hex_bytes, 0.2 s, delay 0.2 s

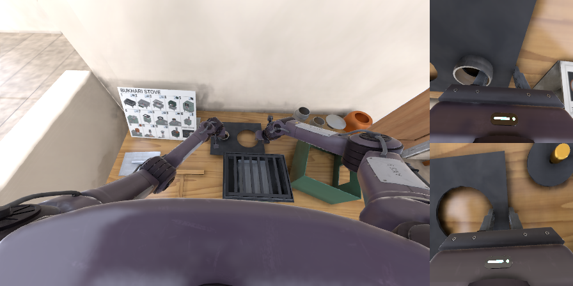R 283 758 470, 1 93 38, 100 0 -4, 31. L 1 760 486, 0 95 30, -100 -1 4, 51. Base. Camera 776, 0 87 50, 100 0 0

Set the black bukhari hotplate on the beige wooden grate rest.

85280174E800800800D357B780173D7FD808800A78800800800
